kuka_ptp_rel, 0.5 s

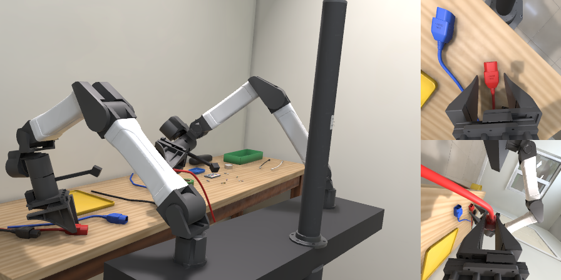R joints 27 37 94 11 19 25, 378 48 146, -25 94 -25, -32 17 93, 21. L joints -10 51 70 70 80 41, 450 312 24, -16 -21 -96, -79 61 0, 54. Camera -497 936 439, 63 -76 -15, -76 -64 7

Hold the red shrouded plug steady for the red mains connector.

R: GRIP(11.1)
L: PTP_REL {A1 0.03, A2 0.49, A3 0.99, A4 -1.51, A5 0.00, A6 0.00}
L: GRIP(38.9)
